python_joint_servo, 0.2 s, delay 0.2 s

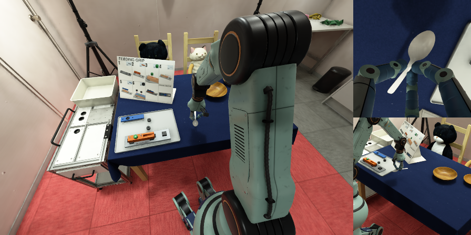R joints 20 20 109 7 42 -80, 411 -150 97, -1 1 -100, 56 83 1, 6, tips 0 -17 147, 6 4 147, -7 4 147. Torso joints 164. Camera 47 173 678, 55 -31 -78, -48 -87 0
arm.servo_j([0.343, 0.343, 1.902, 0.115, 0.727, -1.401])
arm.gripper.move(0.006)
arm.move_thumb(0.000, -0.017, 0.147)
arm.move_index(0.006, 0.004, 0.147)
arm.move_middle(-0.007, 0.004, 0.147)
torso.move(0.164)

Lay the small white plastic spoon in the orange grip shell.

arm.servo_j([0.134, 0.296, 1.930, 0.073, 0.733, -1.943])
arm.gripper.move(0.000)
arm.move_thumb(0.000, -0.016, 0.146)
arm.move_index(0.004, 0.003, 0.146)
arm.move_middle(-0.005, 0.003, 0.146)
